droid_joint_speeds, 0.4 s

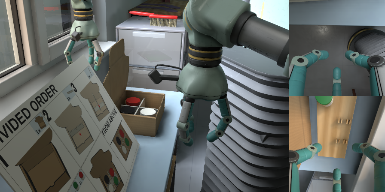R joints 110 34 -121 68 142 -95 113, 603 -299 890, -1 0 -100, 55 -84 -1, 71, tips 0 -44 147, 38 22 146, -38 22 147. L joints 85 43 -73 107 -138 132 -77, 481 219 890, 0 0 -100, -3 -100 0, 40, tips 0 28 147, 24 -14 147, -24 -14 147. Torso joints 252. Base. Camera 768 657 1199, -33 -85 -41, -93 36 2

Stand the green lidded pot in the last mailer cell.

[-0.22, -0.46, 0.02, -0.21, -0.06, 0.19, 0.77, 0.49, 0.000, 0.000, 0.000, 0.000, 0.000, 0.000, 0.000, 0.000, 0.000, 0.01, 0.00, 0.00, 0.00, 0.00, 0.00, 0.00, 0.72, 0.000, 0.000, 0.000, 0.000, 0.000, 0.000, 0.000, 0.000, 0.000, -0.002, 0.000, 0.000, 0.000]
